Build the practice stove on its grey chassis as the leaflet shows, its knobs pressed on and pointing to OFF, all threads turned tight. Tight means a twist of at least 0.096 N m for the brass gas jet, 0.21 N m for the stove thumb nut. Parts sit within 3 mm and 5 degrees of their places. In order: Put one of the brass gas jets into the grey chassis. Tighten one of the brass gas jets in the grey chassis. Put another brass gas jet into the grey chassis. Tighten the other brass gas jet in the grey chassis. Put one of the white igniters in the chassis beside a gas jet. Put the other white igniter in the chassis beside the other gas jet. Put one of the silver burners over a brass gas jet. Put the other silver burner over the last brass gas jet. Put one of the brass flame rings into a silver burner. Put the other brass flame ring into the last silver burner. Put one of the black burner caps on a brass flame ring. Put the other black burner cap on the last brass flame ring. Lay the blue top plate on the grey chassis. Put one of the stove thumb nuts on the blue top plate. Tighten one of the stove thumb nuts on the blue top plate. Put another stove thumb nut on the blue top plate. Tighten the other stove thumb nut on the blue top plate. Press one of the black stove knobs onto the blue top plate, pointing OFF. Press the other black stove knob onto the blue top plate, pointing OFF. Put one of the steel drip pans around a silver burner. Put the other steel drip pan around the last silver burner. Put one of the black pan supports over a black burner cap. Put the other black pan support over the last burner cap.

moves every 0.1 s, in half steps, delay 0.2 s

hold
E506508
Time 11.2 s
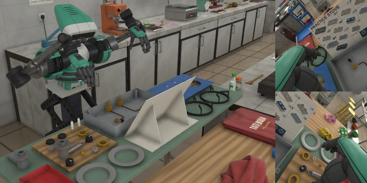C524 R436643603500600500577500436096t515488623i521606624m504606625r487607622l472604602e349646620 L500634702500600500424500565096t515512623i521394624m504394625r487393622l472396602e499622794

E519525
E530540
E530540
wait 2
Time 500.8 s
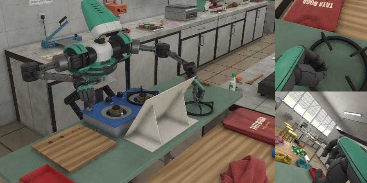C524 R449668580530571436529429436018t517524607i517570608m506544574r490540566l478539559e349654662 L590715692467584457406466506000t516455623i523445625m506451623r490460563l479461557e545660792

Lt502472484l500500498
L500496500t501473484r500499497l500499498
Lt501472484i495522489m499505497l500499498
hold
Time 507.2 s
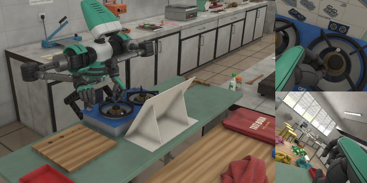C524 R448668580530571436529429436018t517524607i517570608m506544574r490540566l478539559e349654662 L467693648461580455409458505000t516451622i524446625m505459618r490457555l478458551e514642739

hold
hold
L500498500497500497500
L500502500e499512496
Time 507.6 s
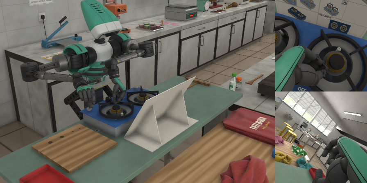C524 R448668580530571436529429436018t517524607i517570608m506544574r490540566l478539559e349654662 L467694648461580455409458505000t516451622i524446625m505459618r490457555l478458551e514643739

L498502501497500497500e500518497
L500502503e502516499
L498498501e500506500
L497502503e500508497
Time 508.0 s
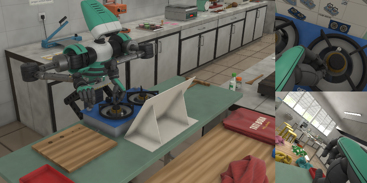C524 R448668580530571436529429436018t517524607i517570608m506544574r490540566l478539559e349654662 L467695648462580454409460505000t516451622i524446625m505459618r490457555l478458551e514645738

L498500501e500506497
L502502499t495476487e500500500
L503498500
L500500503
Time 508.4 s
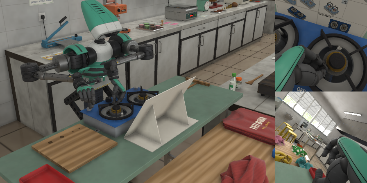C524 R448668580530571436529429436018t517524607i517570608m506544574r490540566l478539559e349654662 L466696648462580454409460505000t516451622i524446625m505459618r490457555l478458551e514647738

hold
hold
hold
L498500501500500500500t497487494i497514494m500502499
L498498501t500499500i500501500m500501500
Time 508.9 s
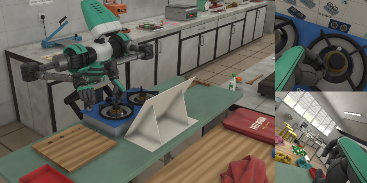C524 R448668580530571436529429436018t517524607i517570608m506544574r490540566l478539559e349654662 L467697648462580454409460505000t516451622i524446625m505459618r490457555l478458551e514646738

Lt501501500i500499500m500499500
Lt501501500i500499500m501498500
Lt499502500i499499499m500497500
Lt499503500i499499499m501496500
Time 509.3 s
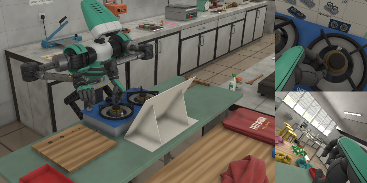C524 R448668580530571436529429436018t517524607i517570608m506544574r490540566l478539559e349654662 L466697648462580454409459505000t517452622i524443626m505459619r490457556l478458551e514646738

Lt498513501i500494499m502484503r500502503l500501503
Lt497522502i500489500m502473506r500501503
Lt497523502i500485500m502474506r500502506l501502506
Li500491500m499485503r500501505l500501503
Lt500507501m499494502r500501505l500500503
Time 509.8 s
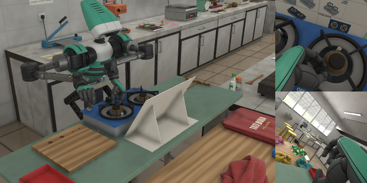C524 R448668580530571436529429436018t517524607i517570608m506544574r490540566l478539559e349654662 L466696648462580454409460505001t517459623i524439625m507449620r490458557l478459552e514646738

Lr500501505l500500502
Lr500500506
Lr500500506l501500501
Lr500500507l501500501
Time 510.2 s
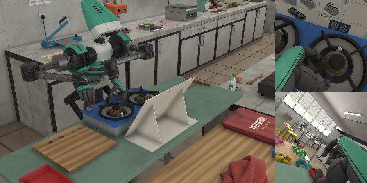C524 R448668581530571436529429436018t517524607i517570608m506544574r490540566l478539559e349654662 L467696648462580454409460505037t515479625i524427625m507427625r490460562l478460557e514646738

L497504500r499500507
hold
L496504498l500501501
hold
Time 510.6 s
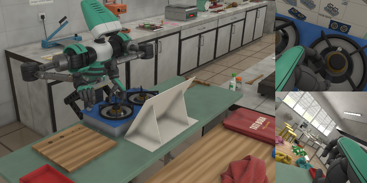C524 R448668581530571436529429436018t517524607i517570608m506544574r490540566l478539559e349654662 L467695648462580454409460505037t515479625i524427625m507427625r490461566l479460559e514646738

hold
L499506498r500499503
L502506499
Lr500499502
L502506499
